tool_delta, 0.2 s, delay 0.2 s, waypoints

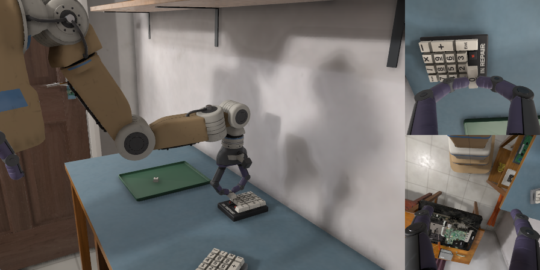R -291 179 354, 0 100 0, 72 0 69, 126, tips 0 -74 146, 0 74 147. L 80 466 885, -1 100 1, -88 -1 -47, 9, tips 0 13 131, 0 -12 131. Base. Camera 514, 0 31 95, 100 0 0

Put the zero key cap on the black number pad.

R501500500 L499500501500501500491t500493496i500511494 B500500499
